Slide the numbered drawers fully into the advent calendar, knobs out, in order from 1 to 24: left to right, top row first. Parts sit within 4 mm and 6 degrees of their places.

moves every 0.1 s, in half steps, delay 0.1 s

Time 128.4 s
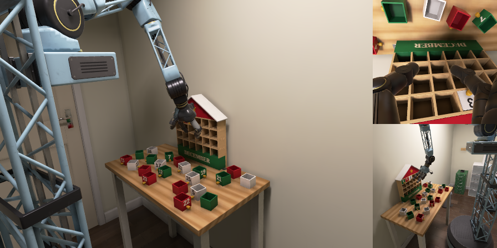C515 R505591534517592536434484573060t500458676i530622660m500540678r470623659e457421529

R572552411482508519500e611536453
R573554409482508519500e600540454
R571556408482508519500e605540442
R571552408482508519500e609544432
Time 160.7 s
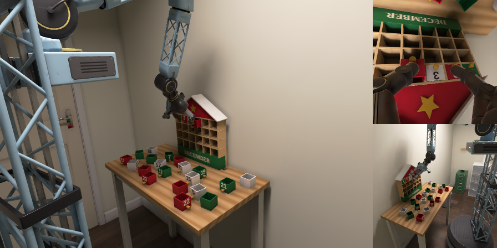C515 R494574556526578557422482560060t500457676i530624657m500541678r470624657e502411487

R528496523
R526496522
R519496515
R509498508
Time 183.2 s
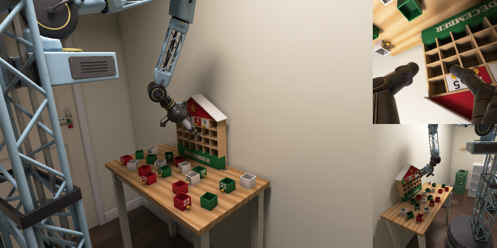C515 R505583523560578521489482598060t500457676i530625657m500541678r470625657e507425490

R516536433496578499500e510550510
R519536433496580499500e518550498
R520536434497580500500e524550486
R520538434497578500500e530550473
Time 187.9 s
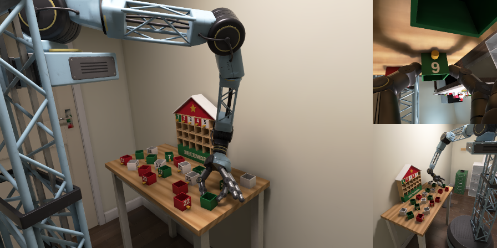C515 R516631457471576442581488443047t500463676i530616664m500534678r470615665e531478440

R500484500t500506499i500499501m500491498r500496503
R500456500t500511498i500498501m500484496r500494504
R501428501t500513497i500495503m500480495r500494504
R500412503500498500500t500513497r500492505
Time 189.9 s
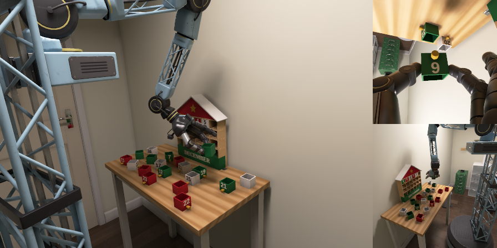C515 R513590495569571487529490595045t500464676i530595676m500533678r470597676e509435490

R497470544500426494500e484466515
R499472545501424496500e489468503
R499472545501426496500e494470492
R499472543501428496500e501466482
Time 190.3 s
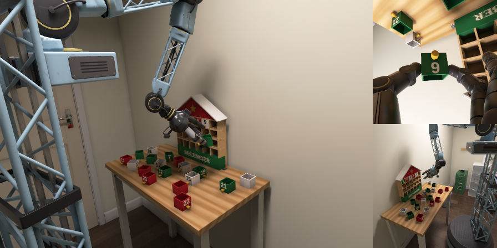C515 R512584506568569524476490597045t500464676i530595676m500533678r470597676e506428492

R503472541501428496500e505464474
R506474541503430497500e507462469
R509476544503434497500e509462464
R516478545503442497500e510462463
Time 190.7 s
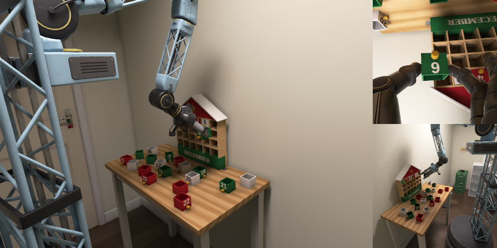C515 R512578516550567554433491574045t500464676i530595676m500533678r470597676e507421487

R526480546501452499500
R537488540500474500500
R538496533
R525500517
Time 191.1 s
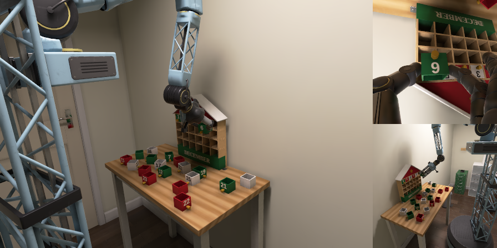C515 R517576524538567564419491557045t500464676i530595676m500533678r470597676e507415484

hold
hold
hold
R501500501501500499500
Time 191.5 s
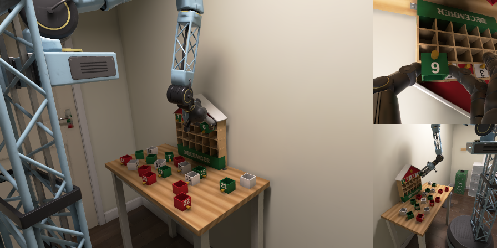C515 R518576525538567564419491558045t500464676i530595676m500533678r470597676e507415483

R506502503503500497500
R510504501503500497500
R511504502
R510502504
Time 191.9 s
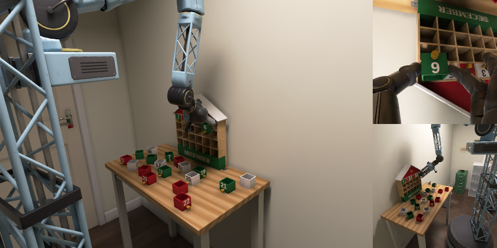C515 R520577525539565565419491558045t500464676i530595676m500533678r470597676e507417483

R510502504
R510502504499500501500
R509500505496502504500
R507496510493506507500
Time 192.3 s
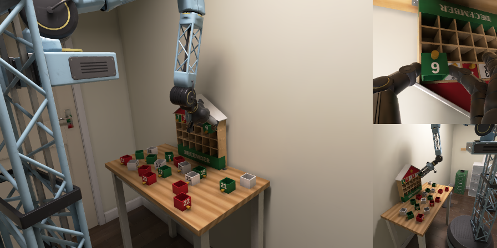C515 R522577526538566564419490558045t500464676i530595676m500533678r470597676e507416483

R506494511492510509500
R506492511490510507500
R506494511492510506500
R506494511495510506500
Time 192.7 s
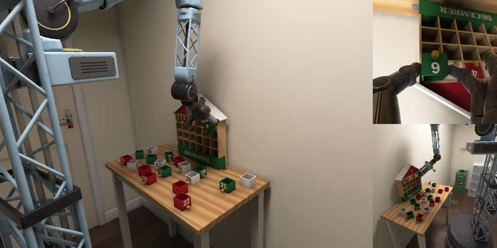C515 R523576528538572558423490563045t500464676i530595676m500533678r470597676e503411485

R506496511495508506500e492486500
R506496508496506504500e494490497
R505498507e496496502
R505498507500502500500e496498504
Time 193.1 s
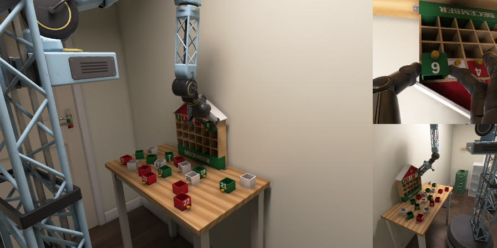C515 R524575530539574555427489567045t500464676i530595676m500533678r470597676e502409485

R506500505e496500507
Re499500501
R500500500
hold
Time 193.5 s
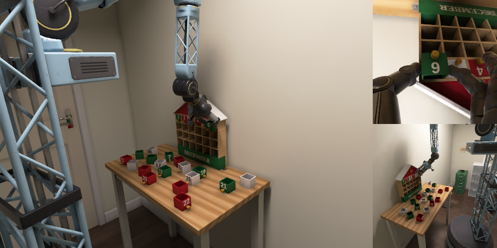C515 R525575531539574554427489567045t500464676i530595676m500533678r470597676e502409486

hold
Rt500507498m500488497
Rt500502500m500497500
Rt500499500m500501500
hold
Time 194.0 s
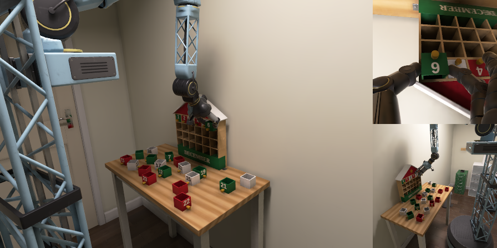C515 R525575531539574554427489567047t500464676i530595676m500534678r470597676e501409486

Rt500499500m500501500
Rt500499500
Rt500496500m500503500
Rt500493500i500512494m500506500r500512494
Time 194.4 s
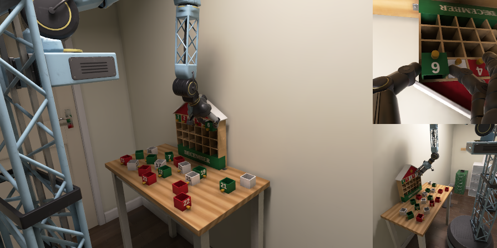C515 R525575531539574554427489567051t500462676i530595676m500536678r470597676e501409486

Rt500495500i500520489r500517490
Ri500522486m500503500r500515490
Ri500516489r500508494
Ri500512491r500515488
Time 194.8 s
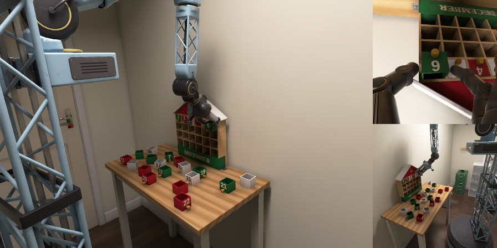C515 R525575531539574554427489567060t500457676i530616664m500540678r470610669e501409486

R496498496504500501500
R482496481513498504500i500504496r500512490
R469494471523498505500
R458494478526498505500i500501499
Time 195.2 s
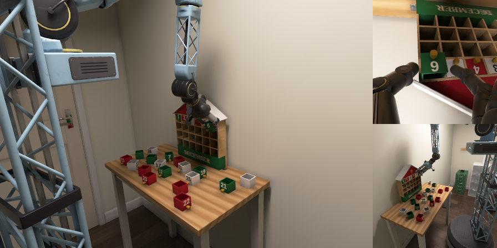C515 R521575528537571560427482566060t500457676i530621660m500540678r470624658e506411480

R453494498521498503500r500501499
R454496526511498502500i500503497
R465498541i500504496e494508519
R489496541e492500514
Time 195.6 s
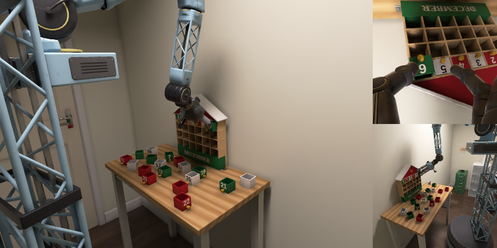C515 R513574531536565567427475563060t500457676i530621661m500540678r470624657e508415480

R512496531e495496506
R524494525e496494502
R525496523e497494500
R525496523e499496499
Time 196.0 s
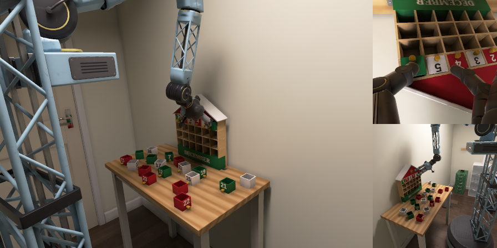C515 R516573537536565567427475563060t500457676i530621660m500540678r470625657e507413481

R522498518e499498499
R513498509e499498499
Re500498500
hold
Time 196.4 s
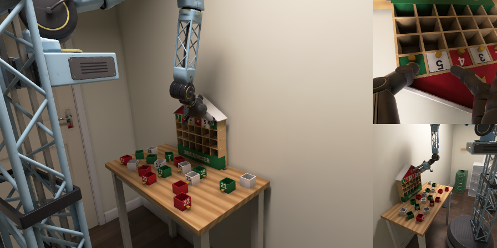C515 R519573539535566567427475564059t500458676i530621660m500540678r470625657e507413481

R504498504501498499500
hold
hold
R482500484
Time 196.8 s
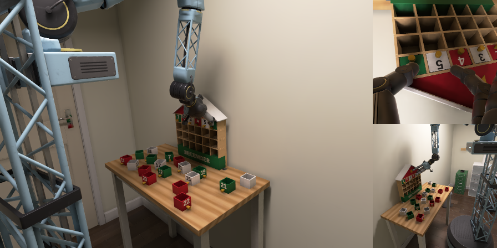C515 R519573539535566567427474564059t500458676i530621660m500540678r470625657e507413480

R456504468501496499500
R431524477499482499500
R421544506497468500500
R419564537494456500500
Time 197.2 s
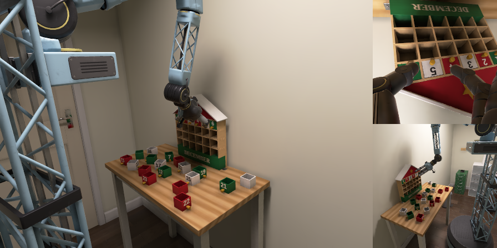C515 R507577536528566570420475555060t500457676i530621660m500540678r470625657e508417483

R421574555492448500500e499558540
R423578568492444500500e496560540
R425578569492442500500e492562541
R423580571491442497500e486564547
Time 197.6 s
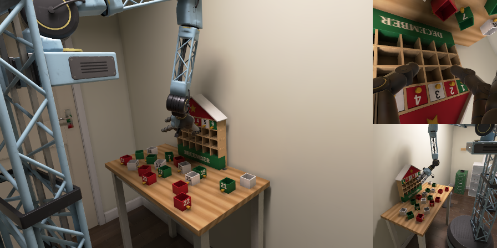C515 R490593549501570572405478523060t500457676i530621660m500540678r470625657e507430492

R423578571491442497500
R423578571491444497500
R429574568491446497500
R443562556493456496500
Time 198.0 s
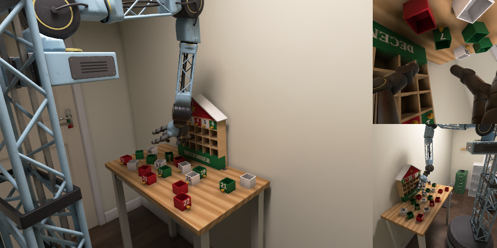C515 R473609563475573563403480484060t500457676i530621660m500540678r470625657e503444502

R458546540496468496500
R475522521499482499500
hold
R500500500
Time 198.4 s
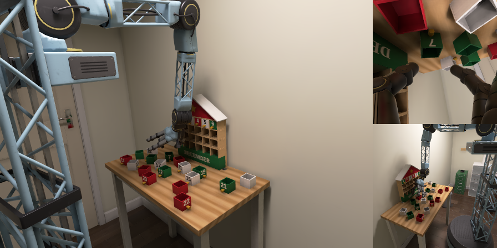C515 R467615569466575557407481470060t500457676i530621660m500540678r470625657e500450506

hold
R499502501
R496516510
R492532517497502500500
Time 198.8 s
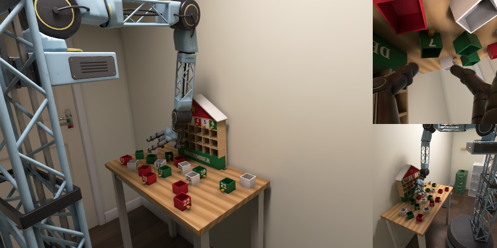C515 R467616570466575557407481470060t500457676i530621660m500540678r470625657e500452507

R491542519
R493542513500502500500e496544507
R496544504e501546501
R501542501
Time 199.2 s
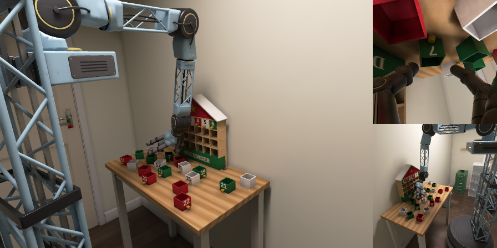C515 R466625572467575557406480471060t500457676i530621660m500540678r470625657e499461508

R500540500
R500534500
R500522497
R501508499
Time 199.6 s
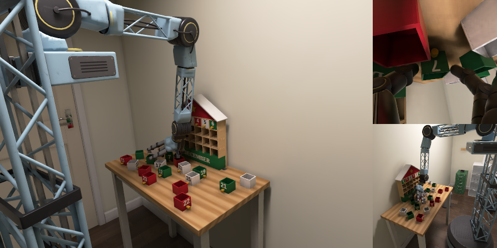C515 R465632572467575557406480471060t500457676i530621660m500540678r470625657e498468509

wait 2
Rt500502500i500504496m500498500
Rt500505500m500495500
Rm500495500
Rt500505500i500504496m500495500
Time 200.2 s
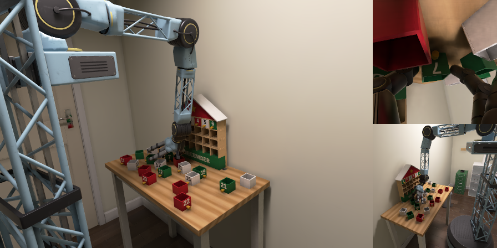C515 R466632572467575557406481471055t500459676i530621661m500538678r470625657e498468509

Rt500505500m500495500
Rt500501500m500499500
Rt500503500i500503497m500495499r500497502
Rt500502499i500501500r500494505
Rt500503499i500499501m500494498r500493506
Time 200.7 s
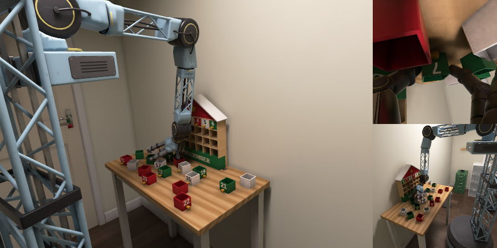C515 R466632572467575557406481471049t500462676i530619662m500534678r470622659e498467509

Ri500499501m500495499r500493505
Rt500504499i500497502r500492506
hold
hold
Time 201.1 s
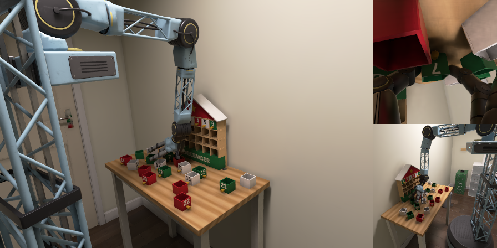C515 R466632572467575557406481471048t500463676i530616664m500534678r470613666e498468509

R500472500t500507499i500497502m500491498r500498501
R500442500t500511498i500493505m500484496r500495503
R501418501500502500500t500513497i500492505m500480495r500492505
R497416500500504500500t500513497i500492505r500492505e503416491
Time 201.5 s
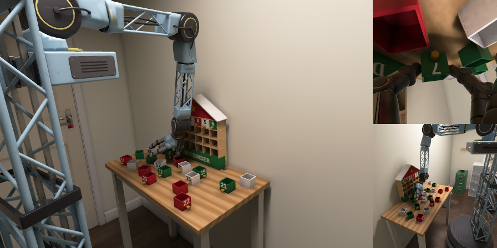C515 R466623572467575557406481472046t500464676i530611668m500533678r470608669e498458509

R496424502503514500500i500492505r500492505e490424502
R494438500504526501500i500492505r500492504e466436525
R493444502507534501500i500492505r500493503e440440548
R492452503507538498500e417448563
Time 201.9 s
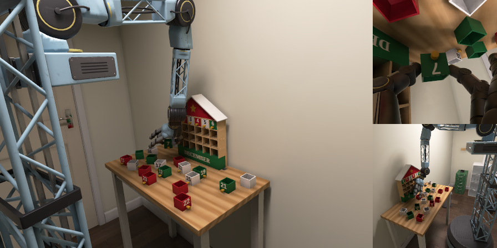C515 R465608572477574564403481487046t500464676i530602673m500533678r470598674e492443513

R493456505508544497500i500496502r500496502e402456570
R493458505508548497500e402466565
R493458505510552495500e414472551
R496456507508554494500i500498500
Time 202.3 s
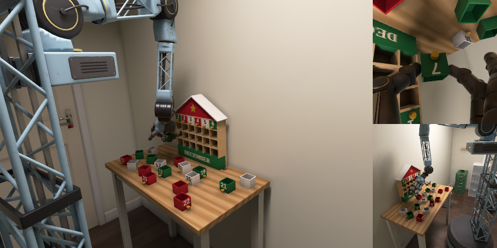C515 R465599573501570571403482518046t500464676i530598675m500533678r470595676e474435525

R497458509508554494500
R506462514507552493500i500497501
R514468521507544493500
R525480529504526496500e474490511
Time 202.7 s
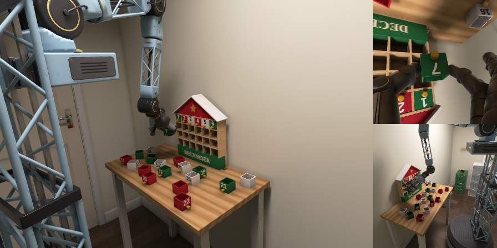C515 R467591576528566569414485549046t500464676i530595676m500533678r470595676e462430530

R531492529e497496500
R523500519500502497500e504500498
R507500507
hold
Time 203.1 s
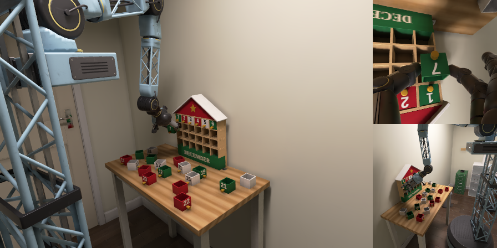C515 R471590580532565568416486553046t500464676i530594676m500533678r470595676e462430530

hold
R503500500
R506500503501502499500
R509498503503502497500
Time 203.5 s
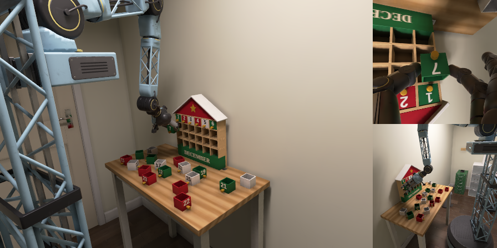C515 R472590580533565569417486553046t500464676i530594676m500533678r470595676e462430530

R510498504503502497500
R510500504503502497500
R512502505
R510504504
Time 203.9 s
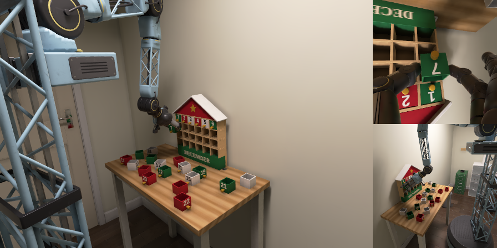C515 R474590581535563569417487554046t500464676i530594676m500533678r470595676e462431531

R511504502499500501500
R510500504496502504500
R506496508492506506500
R505492510490510507500
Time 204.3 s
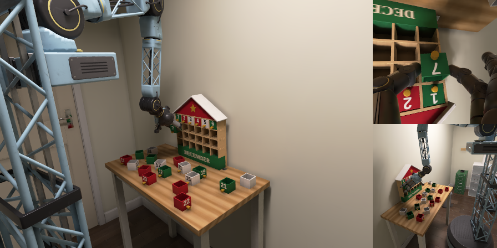C515 R476590582534566567418486556046t500464676i530594676m500533678r470595676e462429530

R503492511492510509500
R506494511492510509500
R507496510493510507500
R506494511495508506500
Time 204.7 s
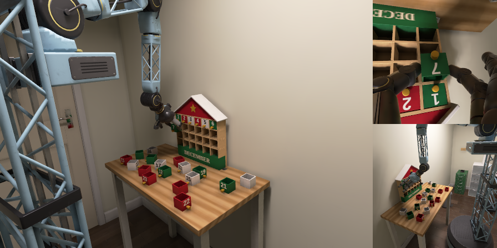C515 R477589584535571561423485562046t500464676i530594676m500533678r470595676e461425529

R505496510497506503500
R506498508
R506500505
R506498505
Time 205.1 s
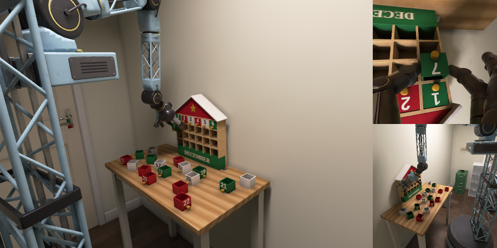C515 R478589586536573559425485565046t500464676i530594676m500533678r470595676e460424529

hold
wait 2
Rt500509498m500488497
R500500500t500502500m500497500
Rt500499500m500501500
